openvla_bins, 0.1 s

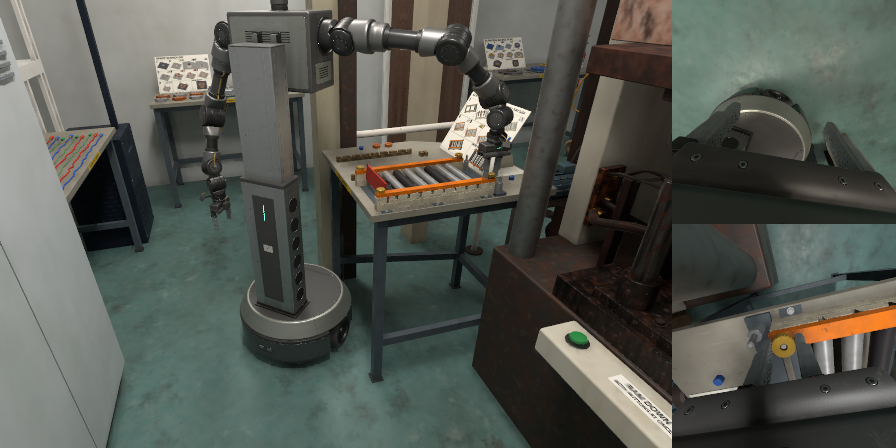R 575 -188 1572, 2 88 48, -96 14 -23, 29. L -561 -9 2099, 2 88 48, 28 -46 84, 110. Base. Camera 1549, -2 -88 -48

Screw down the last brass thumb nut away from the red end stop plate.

128 128 127 129 168 150 53 128 128 128 128 128 128 255 128 128 128
